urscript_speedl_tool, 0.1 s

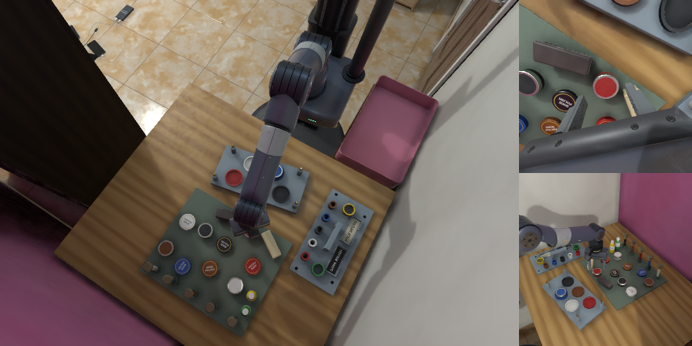R -20 1049 195, 0 100 0, 94 0 33, 66. Base. Camera 1116, 1 94 34, 100 -1 0

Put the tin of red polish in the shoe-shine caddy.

speedl(in_tool([0.003, 0.000, 0.039, 0.00, 0.00, 0.00]), a=5)
rq_move(101)
set_base([0.000, 0.000, 0.00])
